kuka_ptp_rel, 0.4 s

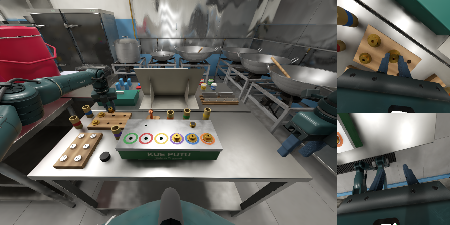R joints 109 86 -86 131 -74 106 -133, 297 -341 195, -1 0 -100, 0 -100 0, 50. L joints 95 29 -112 39 -75 75 -152, 651 353 76, 12 4 -99, 33 -94 0, 24. Torso joints 308. Base. Head 1 38. Camera 116 1 468, 79 1 -62, 1 -100 0

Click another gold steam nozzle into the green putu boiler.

R: PTP_REL {A1 0.01, A2 -0.13, A3 0.00, A4 -0.12, A5 0.03, A6 0.04, A7 0.01}
L: PTP_REL {A1 9.81, A2 6.32, A3 -0.50, A4 23.83, A5 -2.46, A6 2.51, A7 11.89}
L: GRIP(0.3)
